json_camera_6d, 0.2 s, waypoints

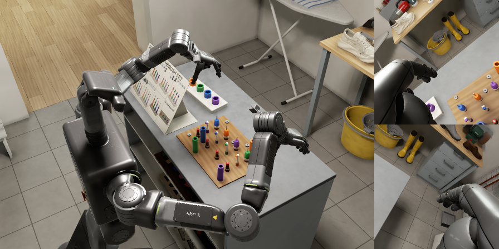R 334 96 1368, 3 73 68, 90 -32 30, 96, tips 15 -12 123, 21 106 124, 4 106 125, -13 107 122, -28 104 102. L 79 -193 1661, 2 73 68, -90 31 -31, 96, tips 15 12 123, 23 -106 124, 6 -106 125, -10 -40 66, -22 -38 60. Base. Camera 1398, -3 -73 -68
{"right": {"position": [0.334, 0.096, 1.368], "rotation": [-0.438, -0.601, 0.668, 0.898, -0.317, 0.304], "gripper": 0.096, "thumb": [0.015, -0.012, 0.123], "index": [0.021, 0.106, 0.124], "middle": [0.004, 0.106, 0.125], "ring": [-0.013, 0.107, 0.122], "little": [-0.028, 0.104, 0.102]}, "left": {"position": [0.079, -0.193, 1.661], "rotation": [0.439, 0.602, -0.667, -0.898, 0.314, -0.307], "gripper": 0.096, "thumb": [0.015, 0.012, 0.123], "index": [0.023, -0.106, 0.124], "middle": [0.006, -0.106, 0.125], "ring": [-0.010, -0.040, 0.066], "little": [-0.022, -0.038, 0.060]}, "base": [0.000, 0.000, 0.000]}

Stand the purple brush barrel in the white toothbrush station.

{"right": {"position": [0.334, 0.096, 1.368], "rotation": [-0.439, -0.601, 0.668, 0.898, -0.317, 0.304], "gripper": 0.096, "thumb": [0.015, -0.012, 0.123], "index": [0.021, 0.106, 0.124], "middle": [0.004, 0.106, 0.125], "ring": [-0.013, 0.107, 0.122], "little": [-0.028, 0.104, 0.102]}, "left": {"position": [0.079, -0.193, 1.661], "rotation": [0.439, 0.602, -0.667, -0.898, 0.315, -0.307], "gripper": 0.096, "thumb": [0.015, 0.012, 0.123], "index": [0.023, -0.106, 0.124], "middle": [0.005, -0.106, 0.125], "ring": [-0.010, -0.040, 0.066], "little": [-0.021, -0.038, 0.060]}, "base": [0.006, 0.010, -0.122]}
